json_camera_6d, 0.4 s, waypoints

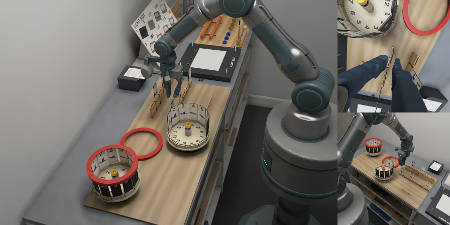R 7 -81 1646, 7 75 66, -94 -17 29, 16. Base. Camera 1175, -7 -75 -65
{"arm": {"position": [0.007, -0.081, 1.646], "rotation": [-0.329, 0.638, -0.697, -0.942, -0.169, 0.290], "gripper": 0.016}, "base": [0.000, 0.000, 0.000]}

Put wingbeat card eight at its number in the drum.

{"arm": {"position": [0.016, -0.036, 1.683], "rotation": [-0.317, 0.632, -0.707, -0.946, -0.159, 0.283], "gripper": 0.017}, "base": [0.000, 0.000, 0.000]}
